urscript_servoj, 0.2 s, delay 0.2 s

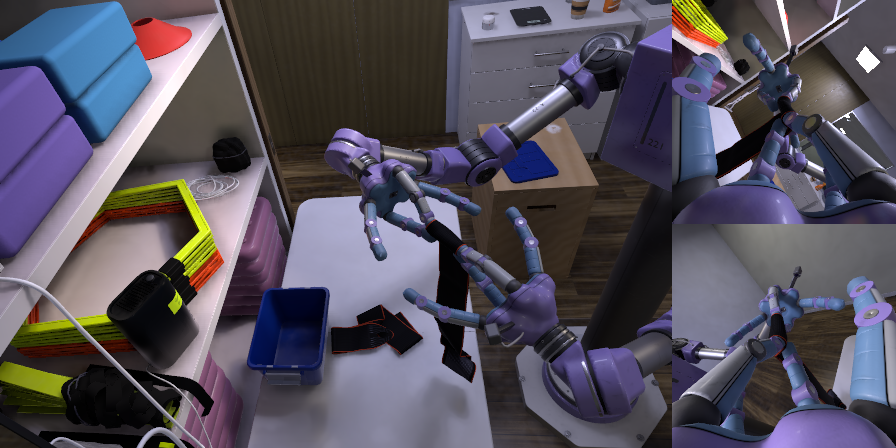R joints 52 16 70 141 -123 154, 692 -141 535, 0 99 -14, 19 -14 -97, 0, tips 0 -10 182, 116 0 177, 1 7 183, -116 0 177. L joints 44 -6 74 124 -101 162, 688 -60 533, 0 -99 17, 23 17 96, 0, tips 0 10 182, 115 0 177, -1 -8 183, -116 0 177. Camera 1078 303 1140, -30 -66 -69, -83 54 -15
servoj([0.9092, 0.2775, 1.2282, 2.4642, -2.1552, 2.6932]) # right
rq_move(255) # right
set_thumb([0.000, -0.010, 0.182]) # right
set_index([0.116, 0.000, 0.177]) # right
set_middle([0.001, 0.007, 0.183]) # right
set_ring([-0.116, 0.000, 0.177]) # right
servoj([0.7635, -0.1063, 1.2883, 2.1662, -1.7589, 2.8213]) # left
rq_move(255) # left
set_thumb([0.000, 0.010, 0.182]) # left
set_index([0.115, 0.000, 0.177]) # left
set_middle([-0.001, -0.008, 0.183]) # left
set_ring([-0.116, 0.000, 0.177]) # left

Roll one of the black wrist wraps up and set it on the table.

set_thumb([0.000, 0.004, 0.174]) # right
set_index([0.115, 0.000, 0.177]) # right
set_middle([0.000, -0.011, 0.173]) # right
set_thumb([0.000, -0.004, 0.174]) # left
set_index([0.116, 0.000, 0.176]) # left
set_middle([0.000, 0.012, 0.172]) # left
